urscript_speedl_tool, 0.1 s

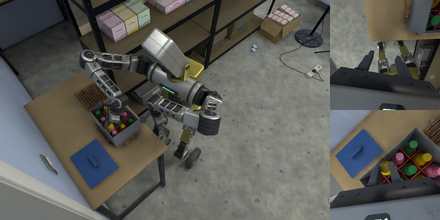R -342 1130 623, -52 85 -10, -19 0 98, 25. L -59 1105 598, 0 100 0, -44 0 90, 60. Base. Camera 1295, -1 85 53, 100 2 0

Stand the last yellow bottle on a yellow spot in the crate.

speedl(in_tool([-0.058, 0.006, 0.094, 0.00, 0.00, 0.00]), a=5) # right
rq_move(206) # right
speedl(in_tool([0.000, 0.000, 0.000, 0.00, 0.00, 0.00]), a=5) # left
rq_move(115) # left
set_base([0.000, 0.000, 0.00])
